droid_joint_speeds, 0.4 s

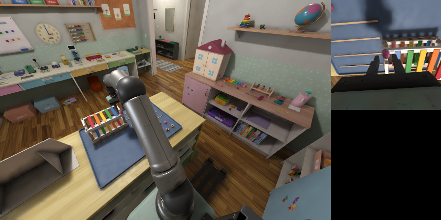R joints 9 41 4 72 -3 67 -5, 661 -73 201, 1 0 -100, 0 100 0, 34. Torso joints 564. Base. Camera -6 94 733, 55 -50 -67, -67 -74 0

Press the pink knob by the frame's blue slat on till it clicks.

[-0.01, 0.00, -0.01, -0.02, -0.01, 0.03, 0.01, 1.00, 0.000, 0.000, 0.000, 0.000]
